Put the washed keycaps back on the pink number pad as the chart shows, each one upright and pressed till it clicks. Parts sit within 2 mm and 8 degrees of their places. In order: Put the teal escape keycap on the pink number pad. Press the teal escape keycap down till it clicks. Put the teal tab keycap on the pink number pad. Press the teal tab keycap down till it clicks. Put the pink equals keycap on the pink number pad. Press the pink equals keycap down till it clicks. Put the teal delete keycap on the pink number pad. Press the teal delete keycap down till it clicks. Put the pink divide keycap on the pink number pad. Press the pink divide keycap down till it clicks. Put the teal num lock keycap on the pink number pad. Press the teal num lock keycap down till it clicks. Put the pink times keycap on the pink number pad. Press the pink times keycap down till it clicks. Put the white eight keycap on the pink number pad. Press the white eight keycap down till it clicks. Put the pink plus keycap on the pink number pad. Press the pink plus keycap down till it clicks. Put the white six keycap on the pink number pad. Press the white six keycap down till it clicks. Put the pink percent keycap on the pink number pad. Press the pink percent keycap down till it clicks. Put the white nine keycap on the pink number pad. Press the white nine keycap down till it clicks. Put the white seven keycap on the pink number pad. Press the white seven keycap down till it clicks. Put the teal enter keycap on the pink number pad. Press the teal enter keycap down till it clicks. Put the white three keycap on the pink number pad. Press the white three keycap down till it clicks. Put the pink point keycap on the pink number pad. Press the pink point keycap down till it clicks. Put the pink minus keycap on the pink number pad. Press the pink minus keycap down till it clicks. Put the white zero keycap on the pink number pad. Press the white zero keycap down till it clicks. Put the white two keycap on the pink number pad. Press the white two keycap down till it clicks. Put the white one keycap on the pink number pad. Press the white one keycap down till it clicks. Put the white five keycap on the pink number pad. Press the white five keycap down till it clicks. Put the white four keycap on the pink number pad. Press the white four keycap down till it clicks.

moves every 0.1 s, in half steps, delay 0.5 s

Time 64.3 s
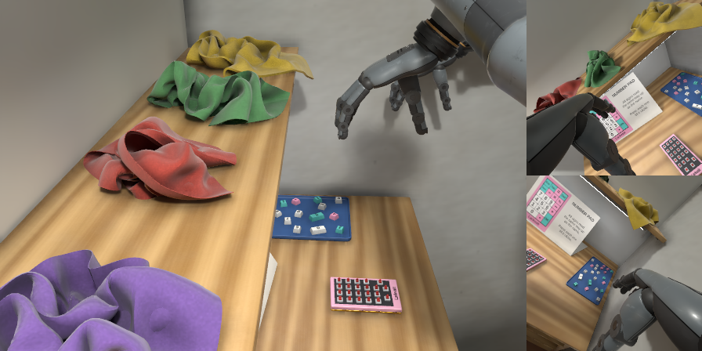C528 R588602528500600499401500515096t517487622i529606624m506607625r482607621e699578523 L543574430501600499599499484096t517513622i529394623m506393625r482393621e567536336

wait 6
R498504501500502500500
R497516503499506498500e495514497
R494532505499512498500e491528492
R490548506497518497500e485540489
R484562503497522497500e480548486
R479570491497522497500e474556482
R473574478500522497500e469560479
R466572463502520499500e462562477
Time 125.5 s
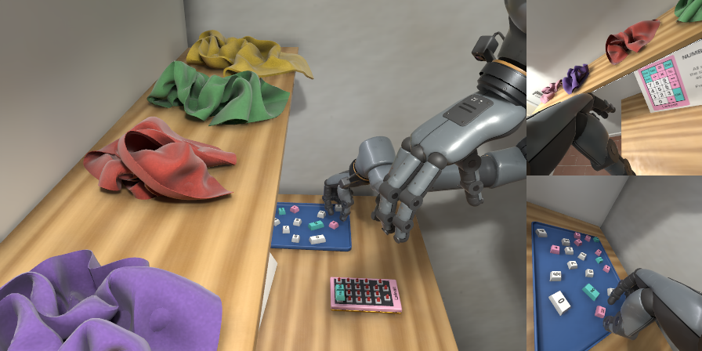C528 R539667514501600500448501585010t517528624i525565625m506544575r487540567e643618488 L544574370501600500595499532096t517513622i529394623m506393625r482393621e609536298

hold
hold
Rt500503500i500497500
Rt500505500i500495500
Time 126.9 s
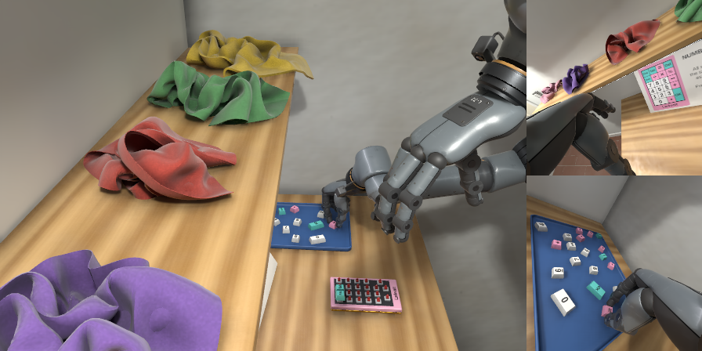C528 R539671514501600500448501585003t516533624i525560625m506544574r487540566e641619487 L544574370501600500595499532096t517513622i529394623m506393625r482393621e609536298

R500476500e502496510
R500474500
R502482500r500500499
R500490500
hold
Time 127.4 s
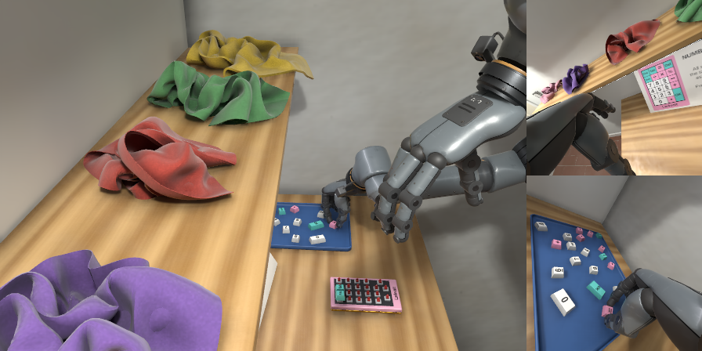C528 R539670514501600500448501585003t517532623i525560625m506544572r487540565e642619487 L544574370501600500595499532096t517513622i529394623m506393625r482393621e609536298

hold
hold
Re499506486
R500498500e497518458
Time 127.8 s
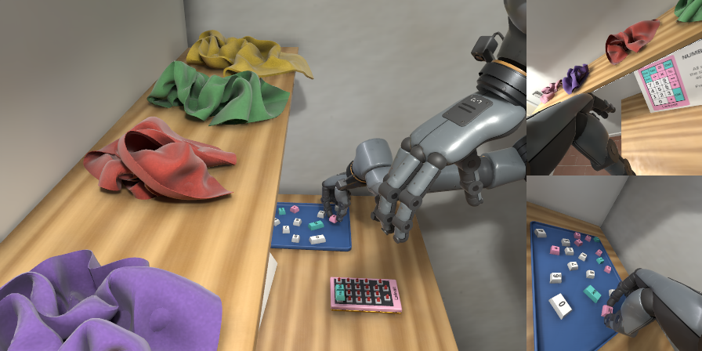C528 R539666514501600500448501585003t517532624i525560625m506544572r487540564e642618488 L544574370501600500595499532096t517513622i529394623m506393625r482393621e609536298

Re492526438
R500500498e487526433
Re485522434
R502502500e488516445
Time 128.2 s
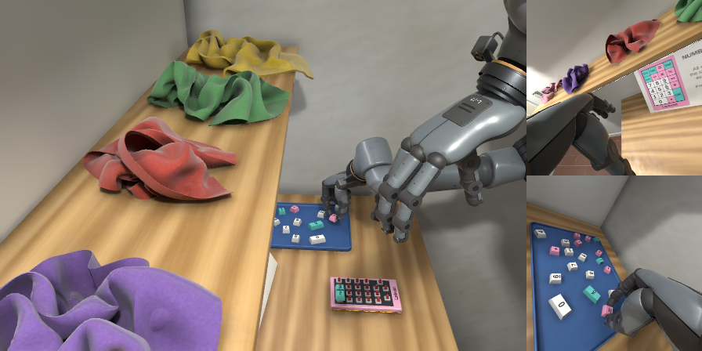C528 R539666514501600500448501585003t517532624i525560625m506544572r487540564e642619487 L544574370501600500595499532096t517513622i529394623m506393625r482393621e609536298

hold
hold
hold
hold
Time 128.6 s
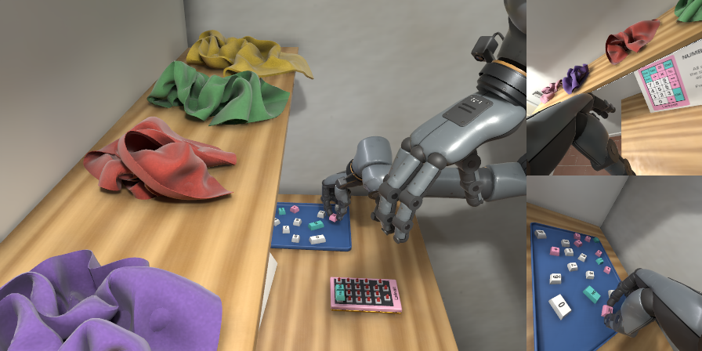C528 R538666514500600499448501585003t517532624i525560625m506544572r487540564e639624473 L544574370501600500595499532096t517513622i529394623m506393625r482393621e609536298

hold
R500496498500494500500
R499494494500484500500e519490529
R497490488500466500500e536478562
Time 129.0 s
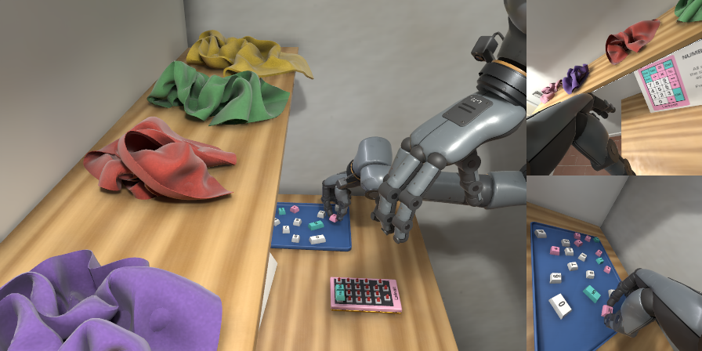C528 R539666514500600500448500585003t517532624i525560625m506544572r487540564e638625470 L544574370501600500595499532096t517513622i529394623m506393625r482393621e609536298

R498488482500450500500e543470573
R498488472500434500500e543466566
R495486460498424500500e539460567
R494488454498420500500e529452576
R493490450498418502500
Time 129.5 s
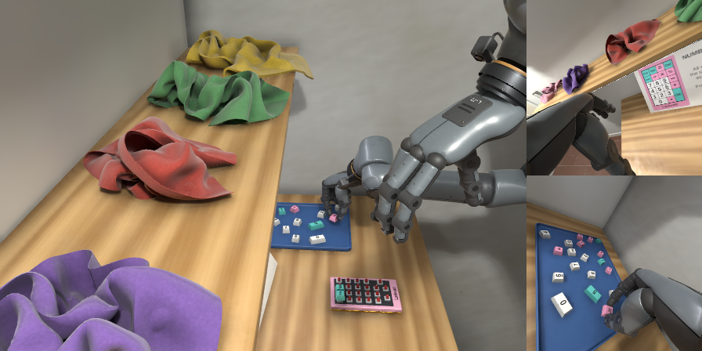C528 R538665513501600500441500581003t517532624i525560625m506544572r487540564e642622477 L544574369501600500595499532096t517513622i529394623m506393625r482393621e609536298

R492490446499416504500
R493492442497416507500
R495494440492418510500
R494494436488418513500
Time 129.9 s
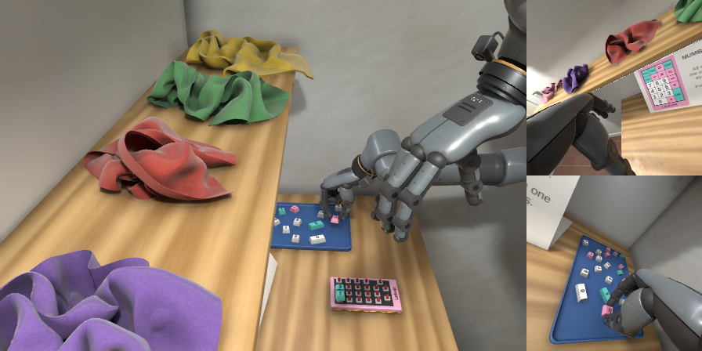C528 R538663506501600501409500542003t517532624i525560625m506544572r487540564e650614492 L544574370501600500595499532096t517513622i529394623m506393625r482393621e609536298

R492496428487418513500e440426571
R491498420484418512500e424450547
R485498405484418510500e414488519
R482498391483422508500
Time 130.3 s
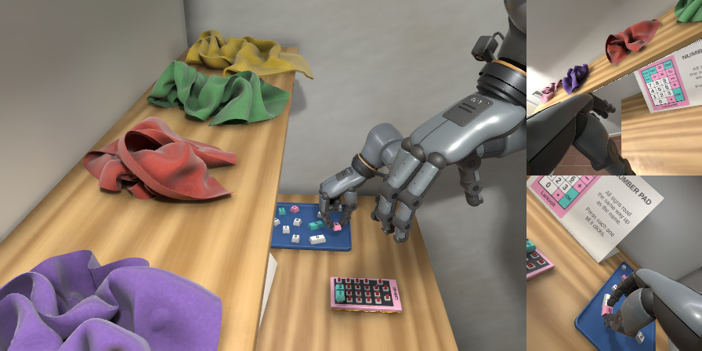C528 R536661494497600500402497482003t517532624i525560625m506544572r487540564e648600509 L544574370501600500595499532096t517513622i529394623m506393625r482393621e609536298

R484500391483438506500
R487502403486458503500
R491504430492476500500
R495504458498488500500
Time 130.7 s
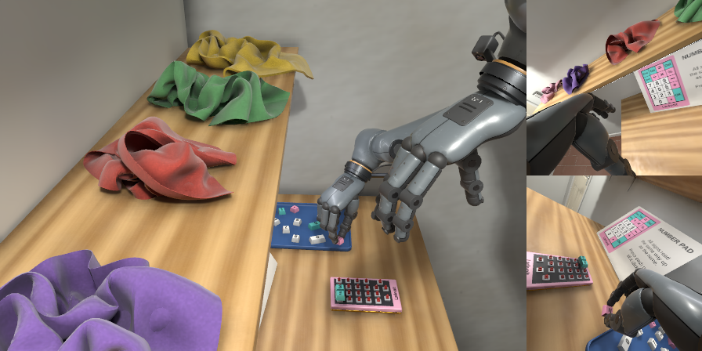C528 R535661478492599487429485431003t517532624i525560625m506544572r487540564e634590520 L544574370501600500595499532096t517513622i529394623m506393625r482393621e609536298

R498504482
hold
hold
hold
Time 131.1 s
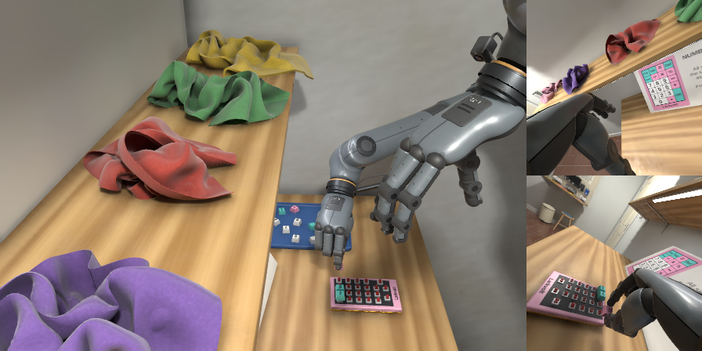C528 R532662456497597475462476411003t517532624i525560625m506544572r487540564e620597515 L544574370501600500595499532096t517513622i529394623m506393625r482393621e609536298

R502502502500502500500
R504506501500504500500
R502510502
R500514500
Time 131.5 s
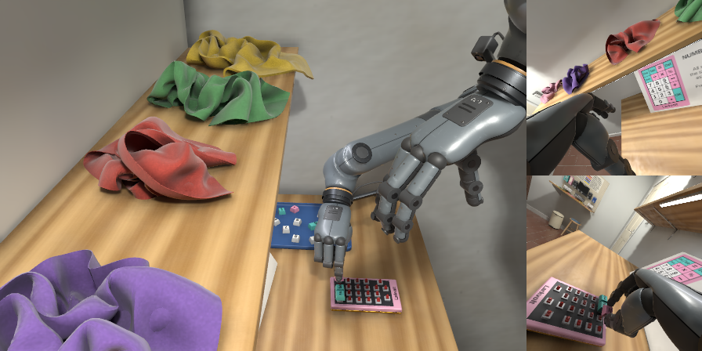C528 R531662452497597475465475410003t517532624i525560625m506544572r487540564e619598514 L544574370501600500595499532096t517513622i529394623m506393625r482393621e609536298

R500512500
R500510500
R500506500
hold
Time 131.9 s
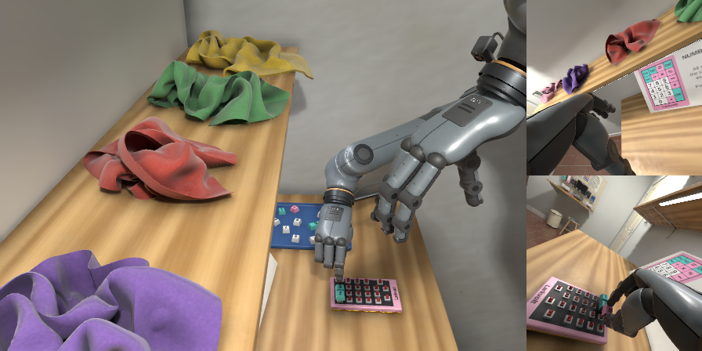C528 R532664453497597475464475410003t517532624i525560625m506544572r487540564e620598514 L544574370501600500595499532096t517513622i529394623m506393625r482393621e609536298

hold
hold
Ri500499500
Rt500499500i500499500
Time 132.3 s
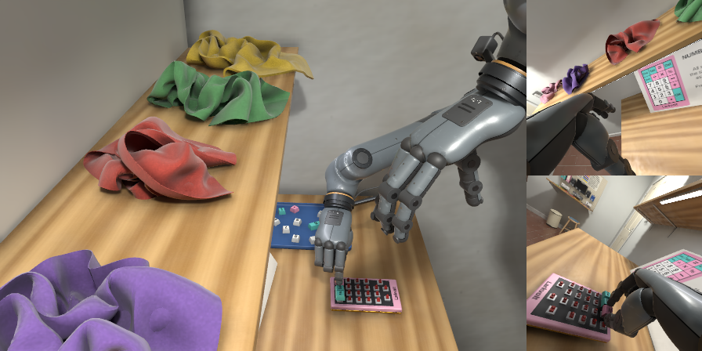C528 R532666452497597475464475410003t517533623i525560625m506544572r487540564e619599513 L544574370501600500595499532096t517513622i529394623m506393625r482393621e609536298

Ri500501500
Rt500498500i500502500
Rt500497500i500503500
Rt500496500
Rt500496501i500502500
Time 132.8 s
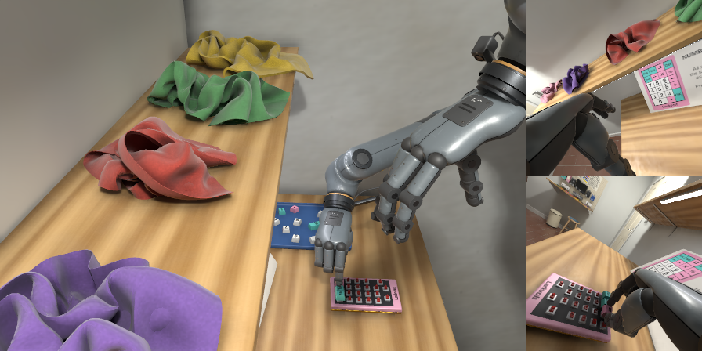C528 R532666452497597475464475410003t517533623i525561625m506544572r487540564e619599513 L544574370501600500595499532096t517513622i529394623m506393625r482393621e609536298

Rt500496501i500502500
Rt500497501
Rt500497500
R500490498
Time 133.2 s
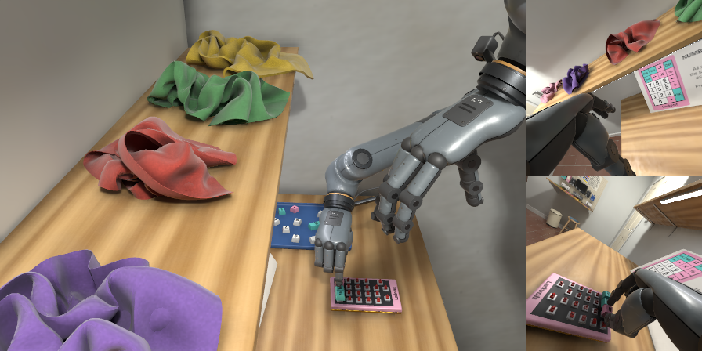C528 R532666452497597475464475410005t517532623i525563625m506544572r487540564e619599513 L544574370501600500595499532096t517513622i529394623m506393625r482393621e609536298

R499476496502500500500
R499476488504500499500t500500499
R496486472504500499500t500501500m500500502r500500502
R495500470504500499500i500499500
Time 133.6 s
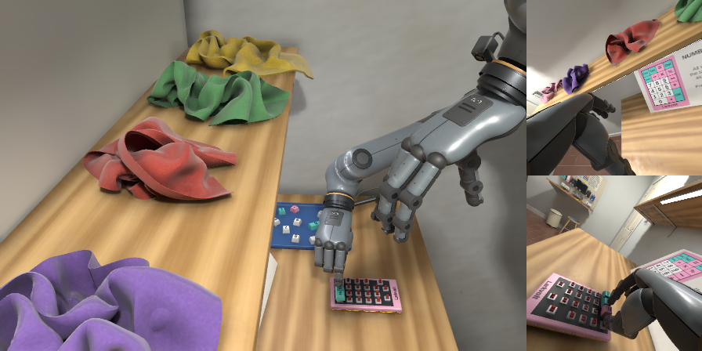C528 R532666453497597475464475410010t517528624i525565625m506544572r487540564e619599513 L544574370501600500595499532096t517513622i529394623m506393625r482393621e609536298

R497510484m500500502r500500502
R499522496
R500532500r500500501
R502534500
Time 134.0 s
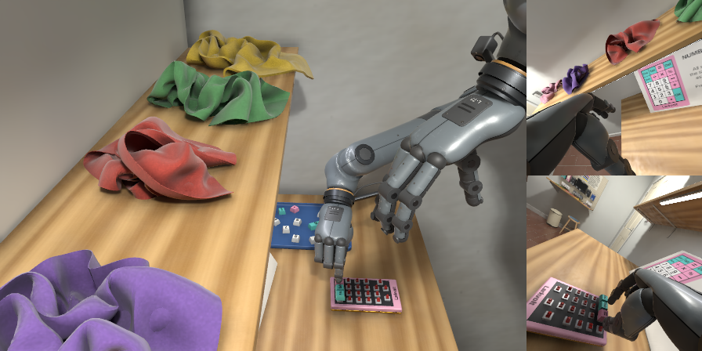C528 R532662451497597477463477410011t517527623i525565625m506544572r487540564e618597514 L544574370501600500595499532096t517513622i529394623m506393625r482393621e609536298

R502532500t498498501
Rt498496502
R499530494t498494502
Rt497492502 L491504498
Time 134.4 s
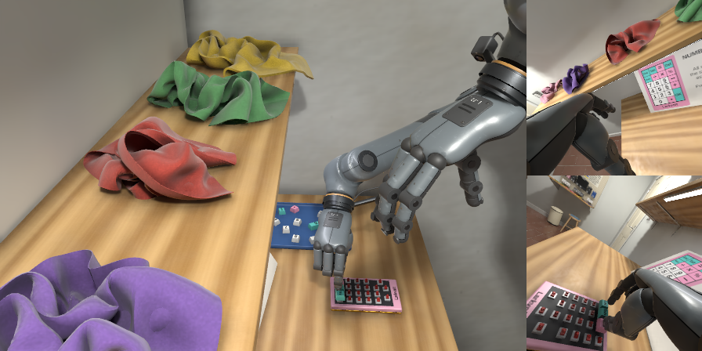C528 R531664448497597478463478410008t518529623i525564625m506544574r487540566e617599513 L544574370501600500595499532096t517513622i529394623m506393625r482393621e609536298

R501516494t496492502
R501492496t496492502
R497478505t497492502
R496478519500502502500 L496498501
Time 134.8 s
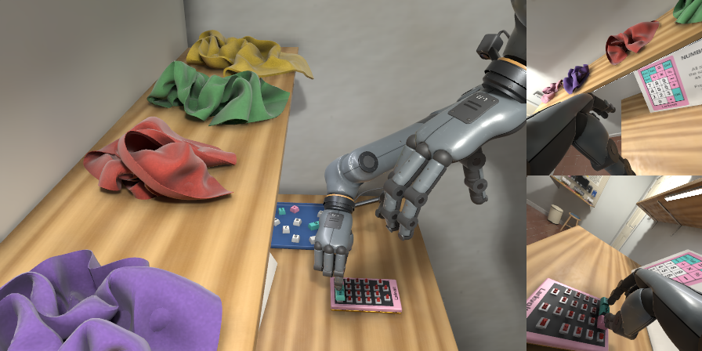C528 R531664449497598479463479409005t519533622i525564625m506544574r487540566e616599513 L545573370500600500595500532096t517513622i529394623m506393625r482393621e609536298

R499486541504504501500t501500500
R496490566506506499500t502503499 L505498503
R485492591510510498500t502504499
R473494612514516497500
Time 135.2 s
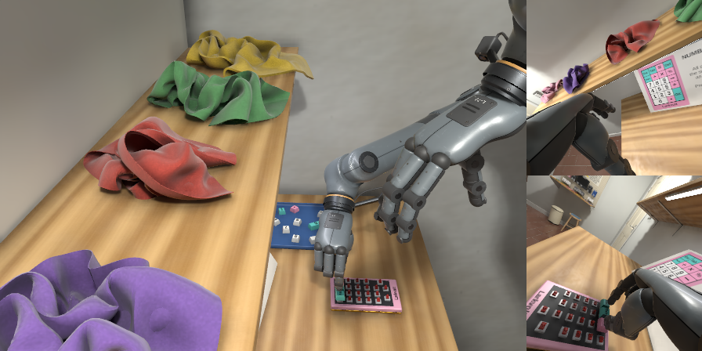C528 R531663448498598479463479409011t515526624i525564625m506544574r487540566e617598514 L544574369501600500595499532096t517513622i529394623m506393625r482393621e609536298

R463494621516522497500e496468519
R453494621516528497500e487472515
R446496616515536495500e479478509
R441498613515542495500e472484502
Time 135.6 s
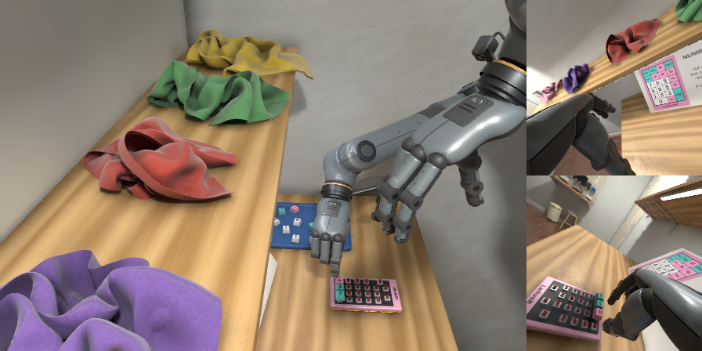C528 R530660459497598482460483410012t516526624i525564625m506544574r487540566e619593517 L544574369501600500595499532096t517513622i529394623m506393625r482393621e609536298

R435498613511546495500e467490497
R430500612505552497500e463498492
R428502610502560500500e461502488
R426502609502566502500
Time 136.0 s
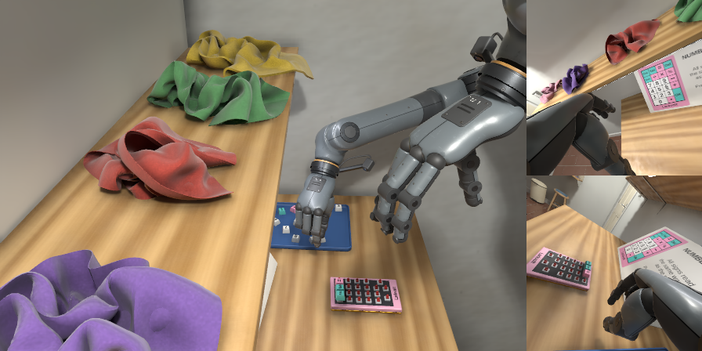C528 R521659485498600493444493418010t517527624i525564625m506544574r487540566e617588520 L544574370501600500595499532096t517513622i529394623m506393625r482393621e609536298

R423502607502570502500
R424502601502574502500
R429502587502572502500 L500500498
R438504571502562502500
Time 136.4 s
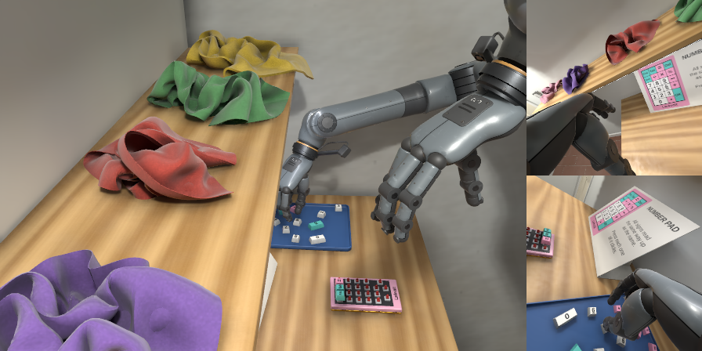C528 R507659510501600499418500443010t517527624i525564625m506544574r487540566e609587518 L544574370501600500595499532096t517513622i529394623m506393625r482393621e609536298

R452506552502548502500
R468504532502532502500
R483502514504518501500
R493500506
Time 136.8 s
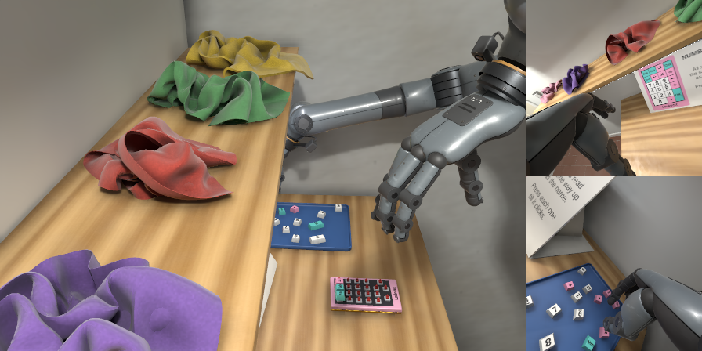C528 R489659535501600499400501498010t517527624i525564625m506544574r487540566e595588512 L544574370501600500595499532096t517513622i529394623m506393625r482393621e609536298

hold
hold
hold
R500504498e500504502 L500504500e500506500
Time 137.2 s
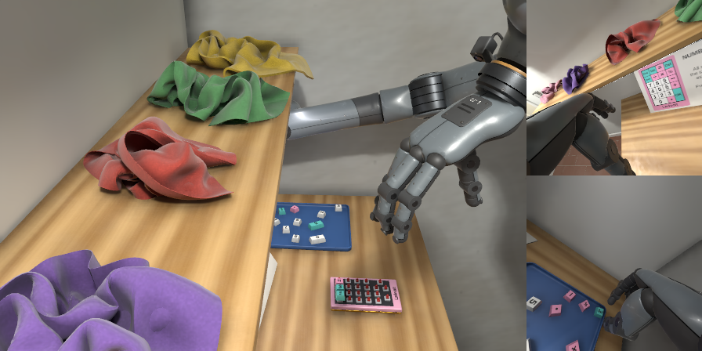C528 R482660543500600499403501523010t517527624i525564625m506544574r487540566e585589505 L544574370501600500595499532096t517513622i529394623m506393625r482393621e609536298

R500516498e500516502 L500516500e500518500
R500528500e500528502 L500528500e500528500
R500530500e500530502 L500528500e500530500
R500518500e500520502 L500518500
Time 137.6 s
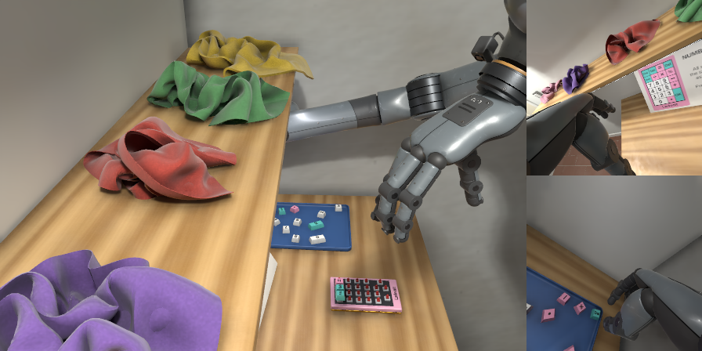C528 R482660543500600500403500524010t517527624i525564625m506544574r487540566e585589505 L544574370501600500595499532096t517513622i529394623m506393625r482393621e609536298

hold
hold
hold
hold
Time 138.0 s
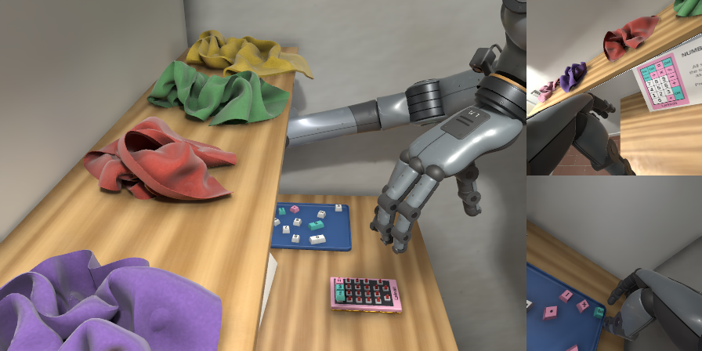C528 R482665543500600500403500524010t517527624i525564625m506544574r487540566e585593505 L544579370501600500595499532096t517513622i529394623m506393625r482393621e609541298

hold
R499508496
R498516492
R499520494
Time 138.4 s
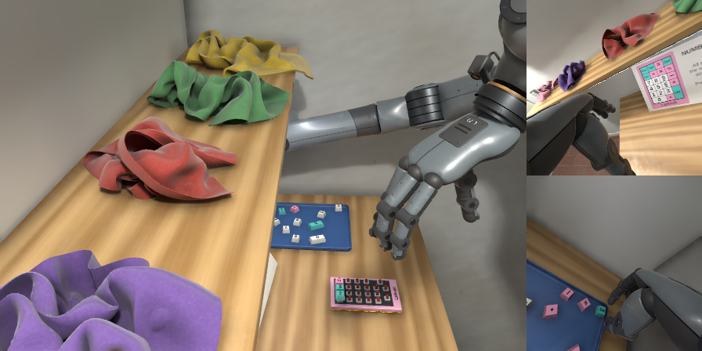C528 R482666543500600500403500524010t517527624i525564625m506544574r487540566e585594505 L544579370501600500595499532096t517513622i529394623m506393625r482393621e609542298

R500516498
R512510499
R523504501
R519502502 L502498500
